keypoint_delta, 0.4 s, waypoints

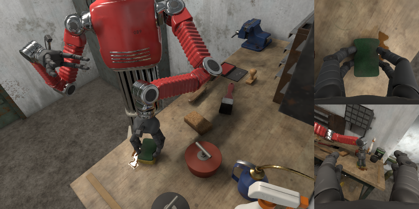R -372 387 668, 85 7 -52, -46 -39 -80, 126, tips 18 -74 147, 18 74 147, -18 74 147, -18 -74 147. L -111 657 460, -8 95 -30, -96 0 27, 47, tips 18 31 147, 18 -32 147, -18 -33 147, -18 33 147. Camera 685, -8 68 73, 99 12 0

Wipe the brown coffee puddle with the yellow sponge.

R500500500500500500500500500 L481501516515501498486501506t500498500i500504500m500505499r500495499
